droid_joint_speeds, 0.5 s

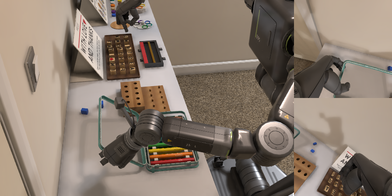R joints 123 50 -118 99 -100 56 -130, 564 -252 252, 0 0 -100, 100 5 0, 0, tips 21 44 80, 18 47 124, 6 44 75, -10 40 67, -22 39 60. L joints 59 48 -49 73 75 -62 62, 621 296 114, 3 -70 -71, -80 -44 40, 45, tips 15 -17 124, 24 -77 126, 6 -77 125, -10 -40 66, -22 -39 60. Torso joints 278. Base. Camera 574 1014 851, -6 -79 -61, -100 8 -1

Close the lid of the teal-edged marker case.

[-0.01, -0.01, -0.01, 0.04, -0.05, -0.01, 0.07, 1.00, 0.000, 0.000, 0.000, 0.000, 0.000, 0.000, 0.000, 0.000, 0.000, 0.000, 0.000, 0.000, 0.000, 0.000, 0.000, -0.62, 0.64, 0.35, 0.77, 0.71, 0.67, -1.04, 0.54, 0.000, 0.000, 0.000, 0.000, 0.000, 0.000, 0.000, 0.000, 0.000, 0.000, 0.000, 0.000, 0.000, 0.000, 0.000, 0.002, 0.000, 0.000, 0.000]
